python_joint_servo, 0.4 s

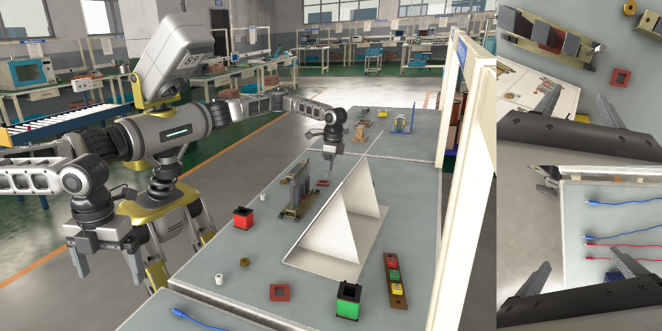R joints 129 76 -122 110 -80 92 -88, 380 -371 193, 0 0 -100, 87 50 0, 110. L joints 103 86 -108 98 93 -90 34, 356 469 111, -9 -4 -100, -37 93 0, 66. Torso joints 387. Base. Camera 953 -552 612, -65 66 -37, 73 68 -6
right.servo_j([2.248, 1.325, -2.134, 1.928, -1.393, 1.611, -1.534])
right.gripper.move(0.110)
left.servo_j([1.802, 1.500, -1.887, 1.715, 1.629, -1.567, 0.591])
left.gripper.move(0.066)
torso.move(0.387)
base.move(0.000, 0.000, 0.000)

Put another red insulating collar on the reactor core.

left.servo_j([1.733, 1.603, -1.868, 1.704, 1.534, -1.491, -0.202])
